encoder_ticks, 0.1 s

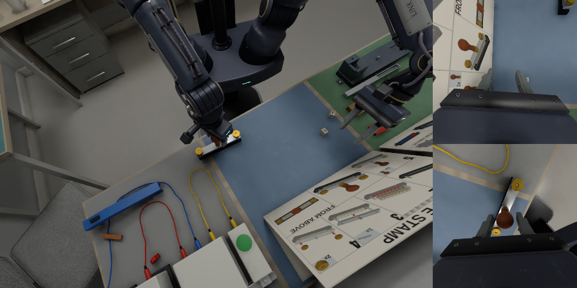R joints -32 32 -18 102 -12 54 73, 444 -105 85, 0 0 -100, -75 -66 -1, 50. L joints -8 29 -32 87 -147 -60 -114, 541 266 133, 26 -46 -85, -95 -26 -15, 48. Torso joints 438. Camera 734 -87 705, -40 -3 -92, 18 98 -12
1682,2409,1848,3207,1907,2660,2883,50,1962,2377,1683,3035,370,1364,747,48,438

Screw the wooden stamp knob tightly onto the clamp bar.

1676,2395,1848,3199,1907,2682,2884,50,1962,2377,1683,3035,370,1364,746,48,438
